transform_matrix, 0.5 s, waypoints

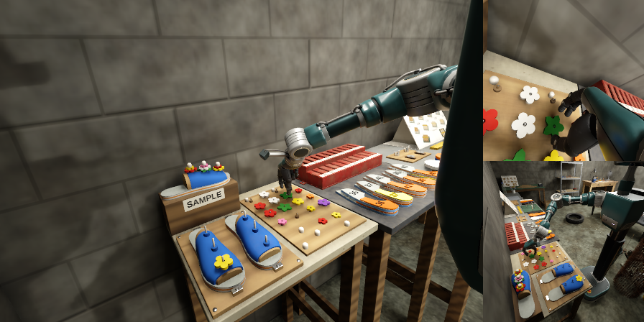R 658 -146 47, 0 -1 -100, 94 -34 0, 42, tips 15 18 124, 24 75 126, 6 75 125, -10 40 66, -22 39 59. Base. Camera 39 289 419, 87 -38 -32, -42 -90 -10
matrix: 0.339 0.941 -0.003 0.658 0.941 -0.339 -0.011 -0.146 -0.011 0.001 -1.000 0.047; gripper: 0.042; thumb: 0.015 0.018 0.124; index: 0.024 0.075 0.126; middle: 0.006 0.075 0.125; ring: -0.010 0.040 0.066; little: -0.022 0.039 0.059
base: 0.000 0.000 0.000

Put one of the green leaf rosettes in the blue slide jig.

matrix: 0.339 0.941 -0.002 0.659 0.941 -0.339 -0.011 -0.146 -0.011 0.002 -1.000 0.026; ring: -0.010 0.040 0.065; little: -0.021 0.039 0.059
